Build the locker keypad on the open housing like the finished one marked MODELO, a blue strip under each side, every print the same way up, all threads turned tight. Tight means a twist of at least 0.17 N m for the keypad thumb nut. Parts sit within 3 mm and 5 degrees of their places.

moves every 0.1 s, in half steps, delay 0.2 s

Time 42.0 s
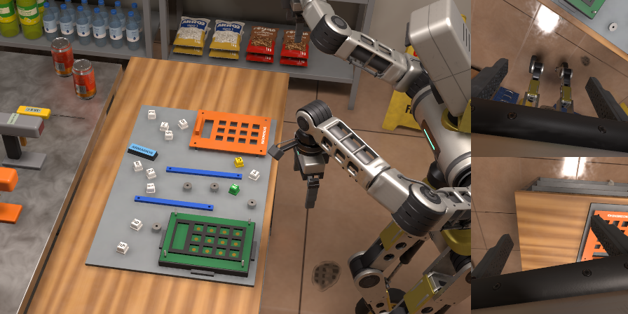C545 R554806695500600500516500401110e570761625 L549799524500600500484500599110e598759473

hold
B502500504
B507500515
B514500530
R495500497 L497502496 B521501543
B527502554
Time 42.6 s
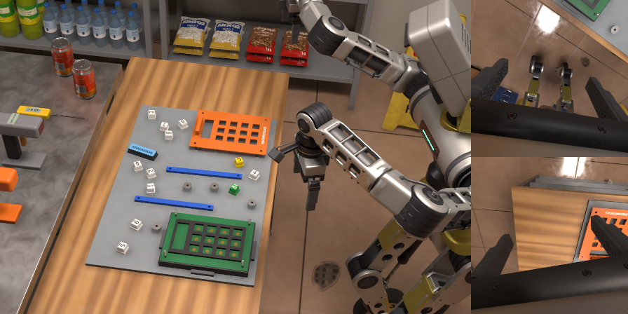C545 R548806692500600500519500402110e567761624 L549799520500600500481500598110e599759472

R497500496 B531502563
R498500496 L500500498 B533502569
B534502571
B534502569
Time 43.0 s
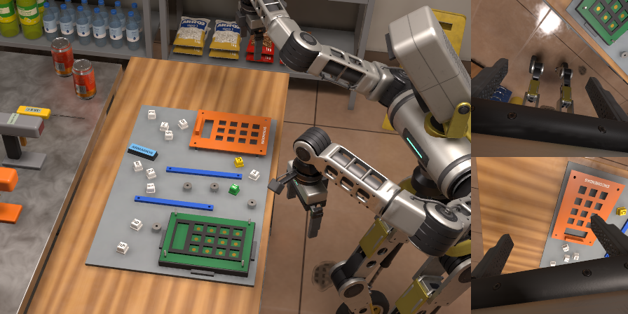C545 R515806667500600500536500407110e548761605 L546799498500600500464500593110e604759461

B532502564
B528501557
B522501547
B516501535
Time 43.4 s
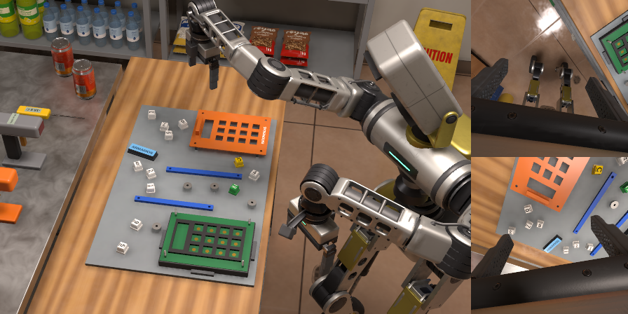C545 R483806631500600500554500416110e528761577 L548799473500600500446500584110e613759448

R503498505 B510501521
hold
R503500505 L499500504
hold
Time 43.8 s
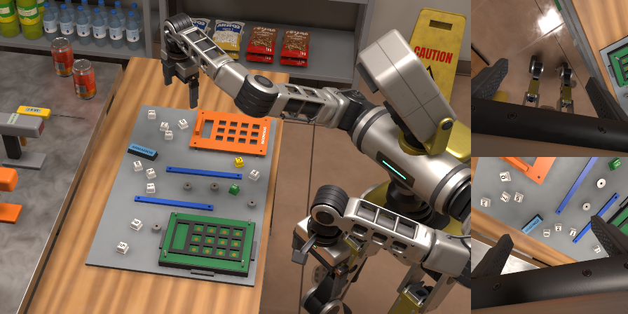C545 R472806613500600500562500421110e520761561 L551799461500600500438500578110e619759442

hold
hold
R500500500 E496500
E476502
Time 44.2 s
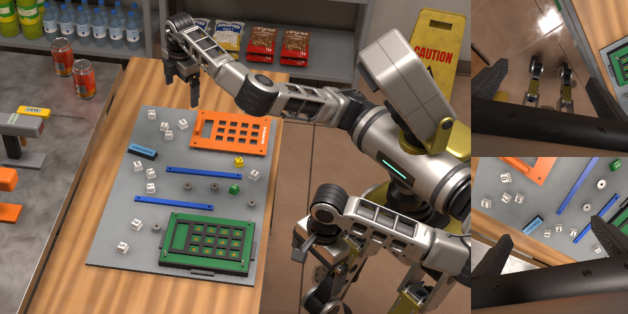C545 R472806615500600500562500421110e520761561 L551799462500600500438500579110e619759442

E445504
E414506
E397507
E401507
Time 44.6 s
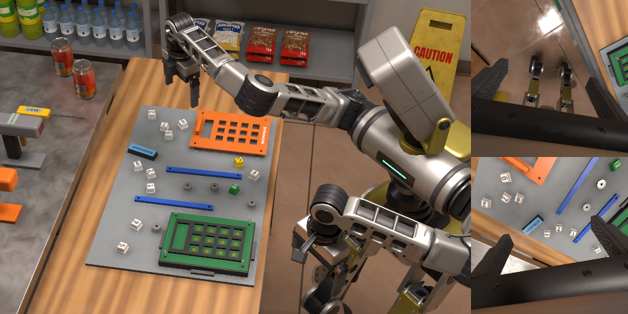C545 R472806615500600500562500421110e520761561 L551799462500600500438500579110e619759442

E425505
hold
hold
hold
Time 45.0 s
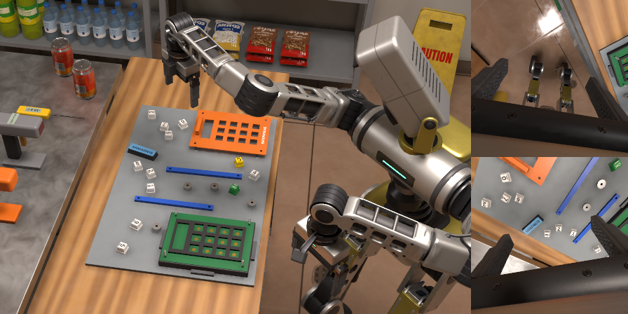C545 R472806615500600500562500421110e520761561 L551799462500600500438500579110e619759442

hold
hold
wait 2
R507492517506504498460 L491506498497508503500
R514480540512506499460 L481514493494516508500
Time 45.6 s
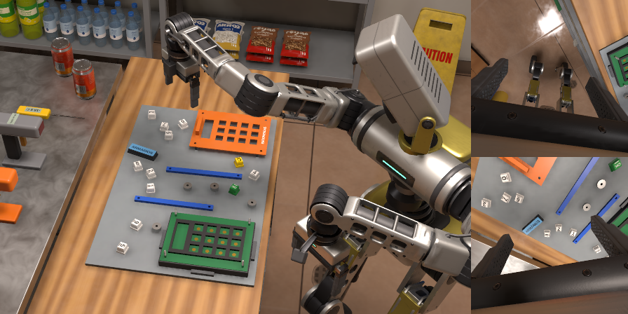C545 R472806615500600500562500421110e520761561 L551799462500600500438500579110e619759442

R526466574522512496460 L466524489491530517500
R540452599531518493470 L452532485487542525500
R555438607539518491500 L443534484488548529500
R564428604542518487500 L440536482488550531500
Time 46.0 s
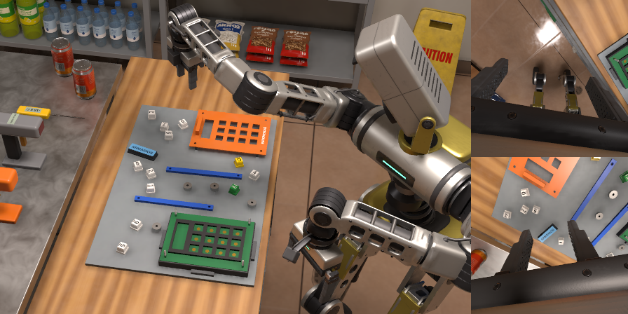C545 R477800627503599513556509417040e519761563 L545803460490599495453499588110e618761441

R572418593543520483500 L441534484493550531500
R578412585542522479500 L447532489496546530500
R582406572543524477500e493502519 L460524491497532524500
R584400558543524475500 L475516495498520515500
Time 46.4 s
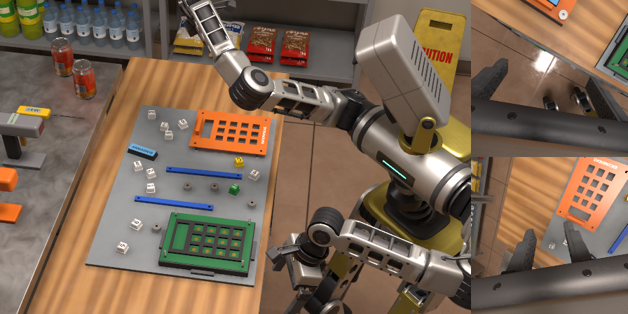C545 R492783648518589541546530416040e517762568 L532811457466594497489499599110e619768437

R586392543542524473500 L489506499500510506500
R587386526541526471500
R587382505541530469500
R584380488541532469500
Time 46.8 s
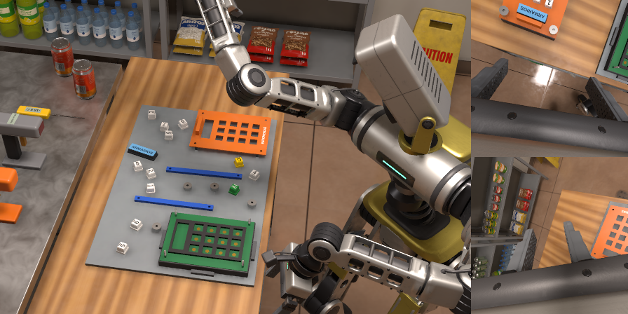C545 R511760660543567561538548421040e515762572 L528814456457590501503500600110e620774435

R576380469538534468500
R569382452538536466500e493516511
R562386434538538466500
R550390416536540466500
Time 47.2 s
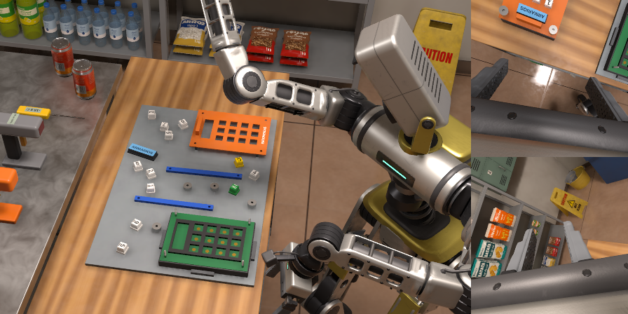C545 R529733656571534562532562429040e513765576 L528814456457590501503500600110e620774435

R537400399534542467500
R525410388533544469500
R512422378533546471500
R499434369534546473500e493522511
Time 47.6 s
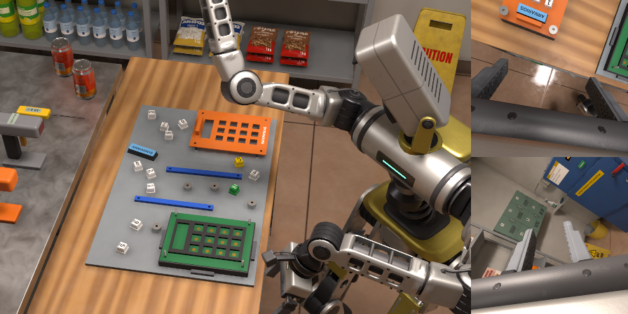C545 R539710636591500541528573437040e511769579 L528814456457590501503500600110e620774435

R484450363532546474500
R473466360531548476500
R459482362530548481500
R449496363530548483500
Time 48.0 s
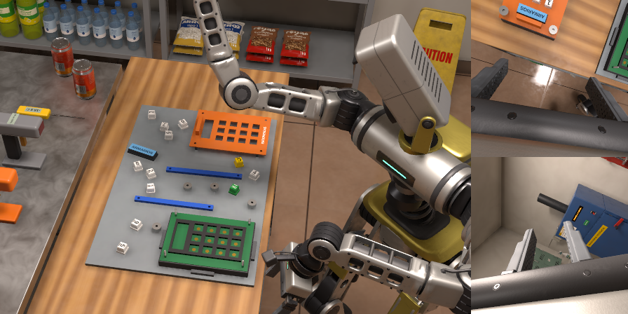C545 R537697606597475504524582448040e510774581 L528814456457590501503500600110e620773435

R439510366531548485500
R431524374530546487500e496522514
R424540383530544489500
R418552391531544491500
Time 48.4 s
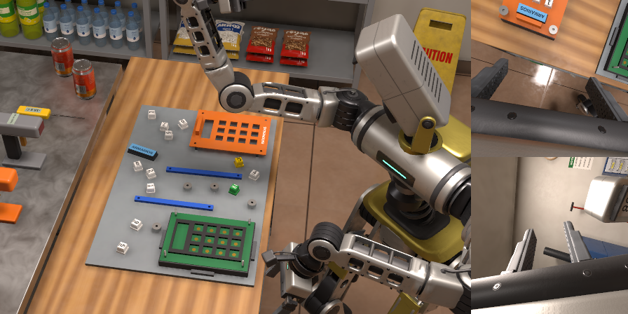C545 R525697576587467463518590460040e508779586 L528814456457590501503500600110e620773435

R415564402531544493500
R414574413532542495500
R411584424532540497500
R408592436533540499500
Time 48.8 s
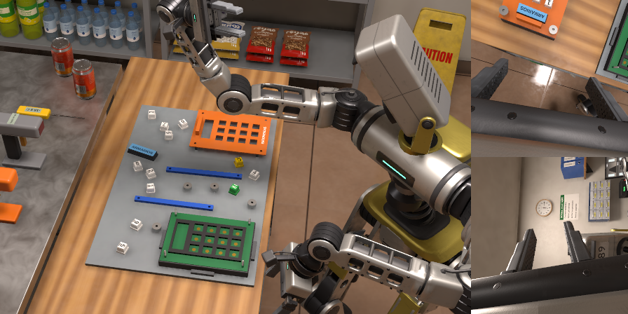C545 R507709553567474430514596477040e507785590 L528814456457590501503500600110e620774435

R409600448535538498500
R410604458535536500500
R412610472535534500500
R414614484536532502500e501518516
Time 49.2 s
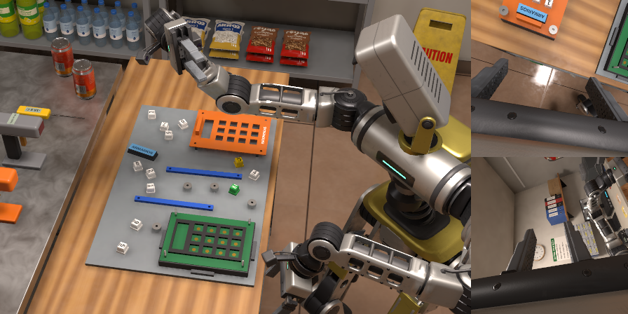C545 R486731539543494410512599499040e507789596 L528814456457590501503500600110e620774435

R418618497536530502500
R423620506536528502500
R426622518537528504500
R429622529538526503500
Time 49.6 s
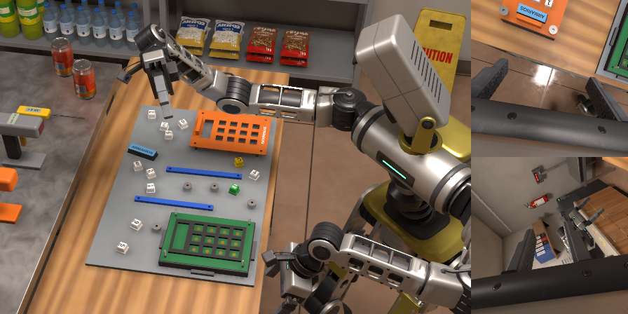C545 R468757537521520404514596523040e508794600 L528814456457590501503500600110e620773435

R435622542540524503500
R442620551540522503500
R447618560540520503500
R452616569540518503500
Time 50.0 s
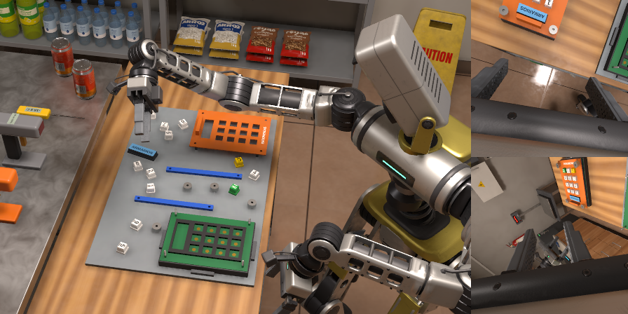C545 R452784544502548412519586548040e509797606 L528814456457590501503500600110e620774435

R458614577540516503500
R465610586540516503500
R472604594542514502500
R478600601544512500500
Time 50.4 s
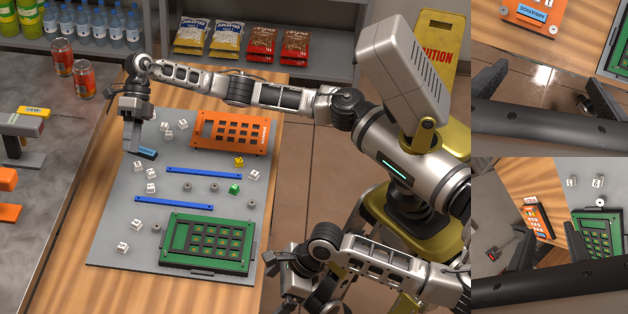C545 R442810560491573432525568569040e511799612 L528814456457590501503500600110e620774435

R484594607544512500500
R490588614544510500500
R497574622545508497500 L500500500
R503562629545508497500
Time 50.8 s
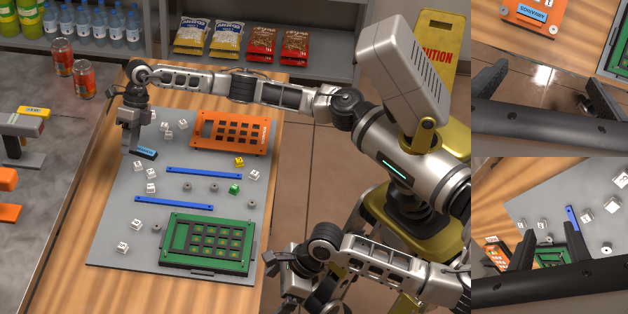C545 R438832583485591460532542585040e514801618 L528814456457590501503500600110e620774435

R508560625544506495500
R513558613540504494500
R512546582528504496500
R507528550518502499500
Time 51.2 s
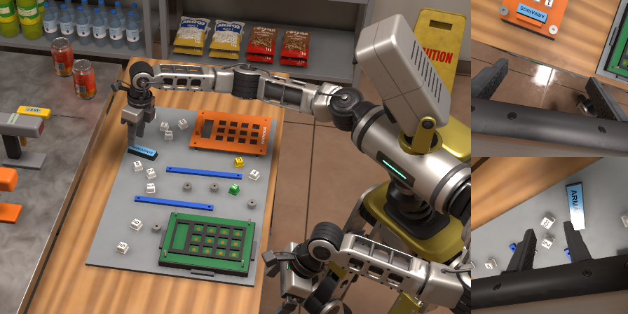C545 R439846611488599493537511592040e517802624 L528814456457590501503500600110e620774435

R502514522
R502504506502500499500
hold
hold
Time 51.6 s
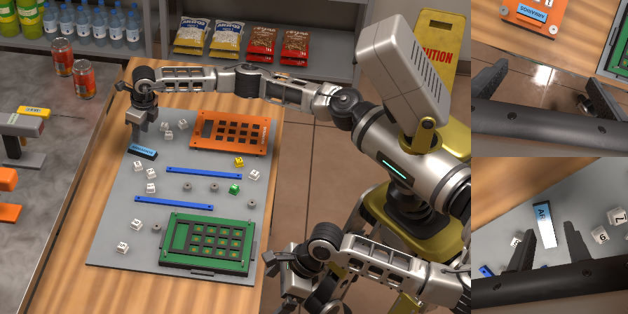C545 R441852621489599505539500592040e518803626 L528814456457590501503500600110e620774435

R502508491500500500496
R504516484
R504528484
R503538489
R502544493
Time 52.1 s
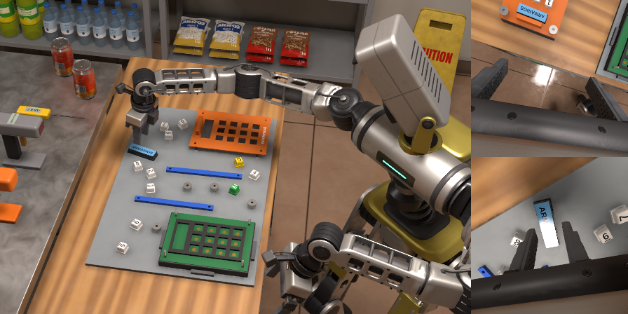C545 R441853619489599505539500592036e518803627 L528814456457590501503500600110e620774435

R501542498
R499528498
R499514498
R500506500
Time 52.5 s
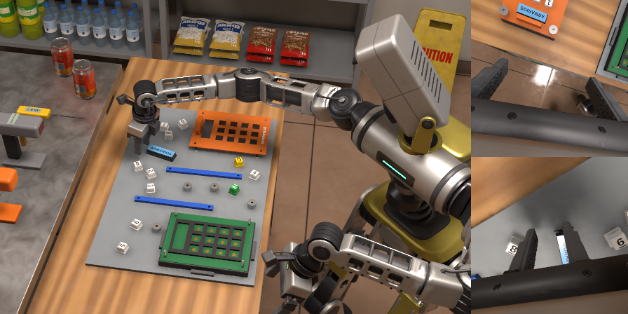C545 R442862618489599505539500592036e519806626 L528814456457590501503500600110e620774435

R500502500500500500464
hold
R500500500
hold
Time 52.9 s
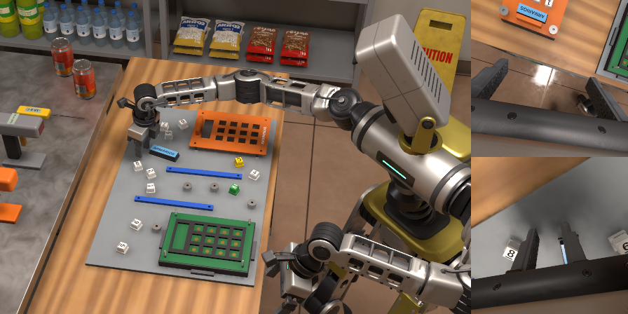C545 R442864617489599505539500592016e519807626 L528814456457590501503500600110e620774435

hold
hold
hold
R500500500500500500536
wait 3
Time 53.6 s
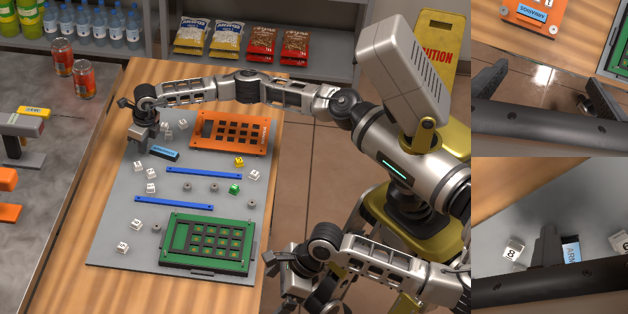C545 R442864617489599505539500592001e519807626 L528814456457590501503500600110e620774435

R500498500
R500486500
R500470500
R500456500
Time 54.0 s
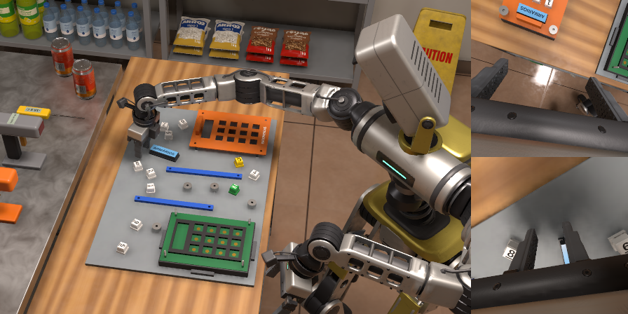C545 R442864617489599505539500592036e519807626 L528814456457590501503500600110e620774435

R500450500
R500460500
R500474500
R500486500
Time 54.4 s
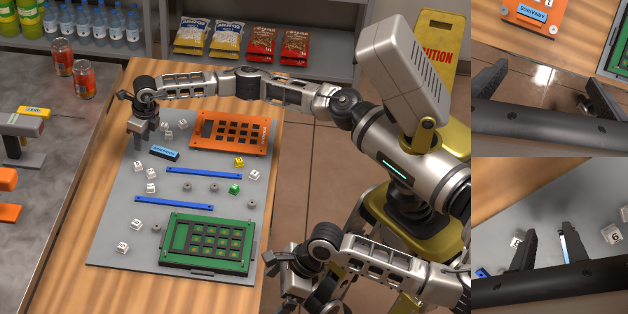C545 R441856617489599504539500592036e519804627 L528814456457590501503500600110e620774435

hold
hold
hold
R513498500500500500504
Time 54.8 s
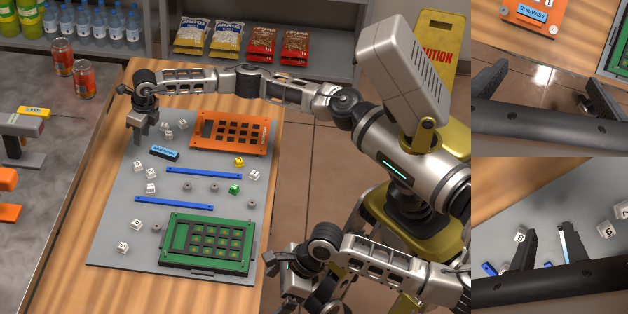C545 R442852617489599505539500592036e519803627 L528814456457590501503500600110e620774435

R529498500
R549498502
R563498500
R556502500
